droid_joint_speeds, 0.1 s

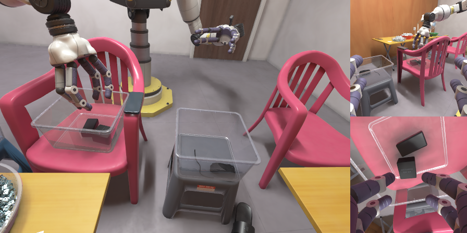R joints 87 96 -103 129 -109 60 104, 506 -623 482, 28 6 -96, -37 93 -5, 59, tips 29 -42 235, 29 42 234, -29 54 235, -29 -54 234. L joints 9 28 -10 115 108 -69 26, 563 116 623, 7 -100 -7, -100 -7 0, 202, tips 29 117 235, 29 -117 234, -29 -117 234, -29 117 234. Torso joints 326. Camera 1132 -853 869, -51 61 -60, 73 68 8

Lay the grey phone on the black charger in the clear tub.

[0.39, 0.10, 0.27, 0.10, 0.46, 0.55, -0.21, 0.71, 0.000, 0.000, 0.000, 0.000, 0.000, 0.000, 0.000, 0.000, 0.000, 0.000, 0.000, 0.000, 0.04, 0.01, 0.00, 0.04, -0.01, 0.01, 0.06, 0.00, 0.000, 0.000, 0.000, 0.000, 0.000, 0.000, 0.000, 0.000, 0.000, 0.000, 0.000, 0.000, -0.027]
